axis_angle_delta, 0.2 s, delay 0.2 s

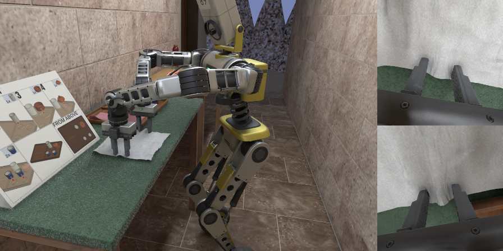R 410 -3 13, 0 0 -100, 85 -53 0, 36. L 523 186 13, 0 0 -100, -85 53 0, 36. Base. Camera 544 1079 480, -27 -88 -38, -96 29 1

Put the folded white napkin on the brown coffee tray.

right position: -0.1 0.0 -0.6; rotation: -0.16 0.31 0.94 0.8; gripper: 1.7
left position: 0.0 0.0 -0.6; rotation: -0.03 0.36 0.93 0.9; gripper: 2.1
base: 0.0 0.0 0.0
